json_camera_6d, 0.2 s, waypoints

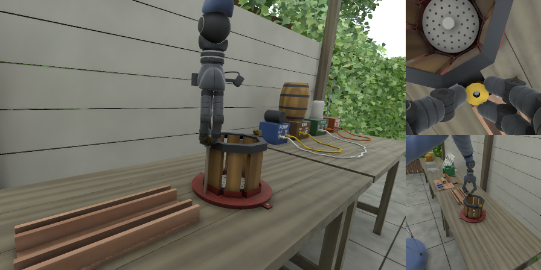R 13 -4 570, -6 98 20, 11 21 -97, 15, tips 0 -19 176, 15 21 178, -15 16 177. Base. Camera 297, 6 -98 -20
{"arm": {"position": [0.013, -0.004, 0.570], "rotation": [0.992, 0.033, 0.118, 0.109, 0.208, -0.972], "gripper": 0.015, "thumb": [0.000, -0.019, 0.176], "index": [0.015, 0.021, 0.178], "middle": [-0.015, 0.016, 0.177]}, "base": [0.000, 0.000, 0.000]}

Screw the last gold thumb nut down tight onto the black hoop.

{"arm": {"position": [0.014, -0.005, 0.571], "rotation": [0.948, 0.116, -0.296, -0.313, 0.175, -0.934], "gripper": 0.000, "thumb": [0.000, 0.008, 0.163], "index": [0.015, -0.002, 0.169], "middle": [-0.015, -0.002, 0.170]}, "base": [0.000, 0.000, 0.000]}
